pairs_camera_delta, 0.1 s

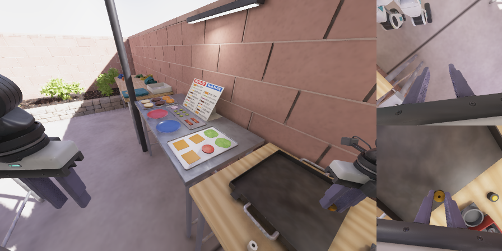R 460 255 402, 1 85 53, 95 16 -26, 25. L -278 180 301, 0 85 53, -100 2 -3, 47. Base. Camera 1376, 0 -85 -52

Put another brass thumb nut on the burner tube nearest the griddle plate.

R: position x=+36 y=+25 z=-44 rotation rx=-0.5 ry=+3.4 rz=+2.1 grip=-25 | L: rotation rx=+0.1 ry=+0.0 rz=+0.2 | base forward=+0 left=+0 turn_left=+0.0
